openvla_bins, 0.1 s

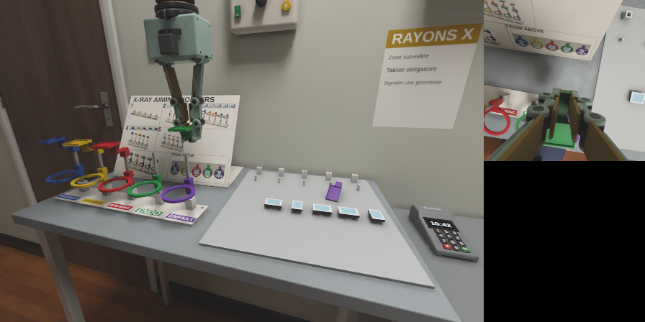R -128 -74 552, 3 94 34, 97 6 -25, 15. Camera 284, -1 -95 -31

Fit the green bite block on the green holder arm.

113 131 121 128 126 128 0
